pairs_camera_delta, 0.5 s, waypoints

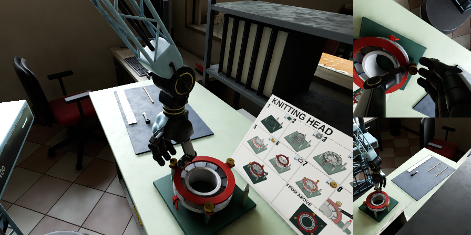R -8 130 701, 0 82 57, -81 -34 48, 30, tips 0 -28 176, 30 25 178, 0 26 178, -30 25 178. Base. Camera 632, 0 -82 -57

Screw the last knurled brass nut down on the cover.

position x=+1 y=+2 z=+4 rotation rx=+0.4 ry=-41.9 rz=-28.9 thumb thumb_x=+0 thumb_y=+0 thumb_z=+0 index index_x=+0 index_y=+0 index_z=+0 middle middle_x=+0 middle_y=+0 middle_z=+0 ring ring_x=+0 ring_y=+0 ring_z=+0 | base forward=+0 left=+0 turn_left=+0.0
